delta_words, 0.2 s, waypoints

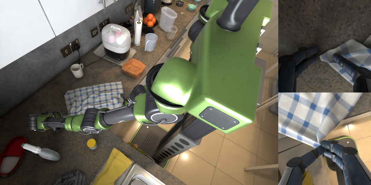R -27 951 456, -22 97 14, 69 5 72, 0, tips 0 -6 144, 12 1 145, -12 4 147. L -446 974 325, 0 100 0, 56 0 83, 32, tips 0 26 145, 12 -24 147, -12 -24 147. Base. Camera 1903, 7 84 54, 100 -9 0

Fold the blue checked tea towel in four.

R down 1 tipaway 0 open 1t500526483i500481489m500476486 L right 1 down 6 away 1 tipaway 0 close 1t500500500i500500500m500500500 B500500500
